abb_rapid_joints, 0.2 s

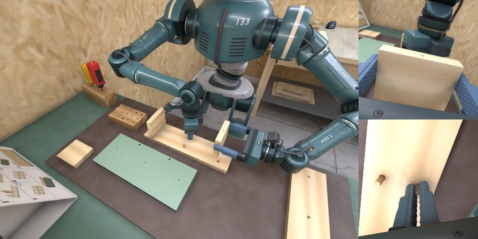R joints 74 18 -94 107 -107 86 151, 357 -5 897, 0 0 -100, -88 -48 0, 6. L joints 24 59 -48 103 -25 55 -104, 379 125 989, 1 -100 -1, -100 -1 -1, 100. Torso joints 438. Base. Camera 773 186 1429, -62 -36 -70, -48 88 -2
T_ROB_R: MoveAbsJ [74.3,17.7,-93.8,106.6,-106.6,86.1,151.2], vmax, fine, tool0;
T_ROB_R: g_MoveTo 6.1;
T_ROB_L: MoveAbsJ [24.0,59.4,-48.2,103.2,-25.1,55.0,-104.0], vmax, fine, tool0;
T_ROB_L: g_MoveTo 99.6;
Set_torso [438.0];
Set_base [0.0,0.0,0.0];

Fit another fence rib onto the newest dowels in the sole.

T_ROB_R: MoveAbsJ [74.0,17.8,-94.2,106.7,-107.1,85.9,151.3], vmax, fine, tool0;
T_ROB_R: g_MoveTo 20.1;
T_ROB_L: MoveAbsJ [24.0,59.5,-48.2,103.4,-25.1,54.9,-103.8], vmax, fine, tool0;
T_ROB_L: g_MoveTo 85.7;
